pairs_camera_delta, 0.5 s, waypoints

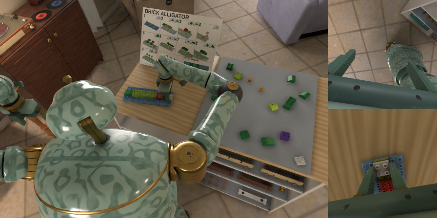R 23 -68 1047, 11 55 83, -23 82 -52, 31. L -503 52 835, 11 56 82, 99 -2 -11, 110. Base. Camera 857, -11 -56 -82

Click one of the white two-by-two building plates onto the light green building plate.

R: position x=+1 y=+3 z=+5 rotation rx=-0.1 ry=+0.1 rz=+0.0 grip=-31 | L: position x=+0 y=+0 z=+0 | base forward=+0 left=+0 turn_left=+0.0
